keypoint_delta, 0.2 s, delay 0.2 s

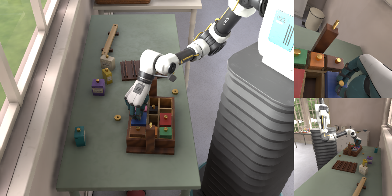R -31 938 862, -4 100 -6, -52 -7 -85, 7, tips 15 35 124, 24 57 126, 7 57 125, -10 42 57, -22 42 52. Base. Camera 1030, 0 70 71, 100 0 0

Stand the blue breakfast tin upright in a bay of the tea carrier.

R500500500504500506496499494t500495500i500505500m500505500r500500500l500500500 B500500500
